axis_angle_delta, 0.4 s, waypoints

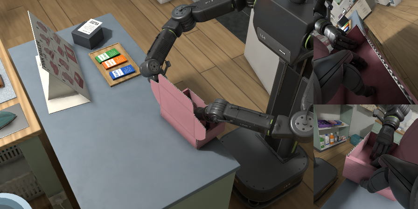R 502 -116 887, -33 1 -94, -9 99 4, 5, tips 12 32 103, 18 49 105, 4 50 104, -11 50 102, -23 51 91. L 485 31 874, 1 -1 -100, -18 98 -1, 53, tips 9 -7 104, 17 -73 105, 3 -73 105, -10 -73 102, -23 -74 92. Base. Camera 1077 807 2089, -30 -59 -75, -87 50 -5

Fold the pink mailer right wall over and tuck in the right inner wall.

right position: -0.2 0.0 -1.6; rotation: -0.66 0.75 0.06 0.8; gripper: 0.1; thumb: 0.3 1.2 -0.4; index: 0.0 -0.7 -0.2; middle: 0.0 -0.2 -0.1; ring: 0.0 -0.2 -0.1; little: 0.1 -0.1 -0.1
left position: -0.2 0.2 -1.2; rotation: 0.69 0.62 -0.37 0.6; gripper: 5.4; thumb: 0.4 0.1 0.1; index: 0.1 0.1 0.0; middle: 0.0 0.1 0.0; ring: 0.0 0.0 0.0; little: 0.0 0.0 0.0
base: 0.0 0.0 0.0
